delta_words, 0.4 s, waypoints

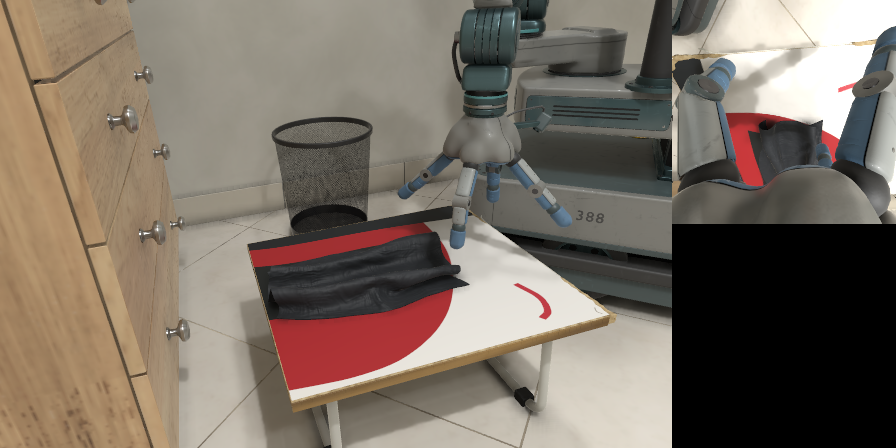R 201 330 681, 0 100 0, -54 0 -84, 158, tips 0 -89 158, 124 0 138, 0 89 158, -124 0 138. Camera 609, -3 44 90, 100 6 0

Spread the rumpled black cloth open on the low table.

R left 58 up 6 near 20 cw 15 close 9t500507501i499500500m500491502r501500500
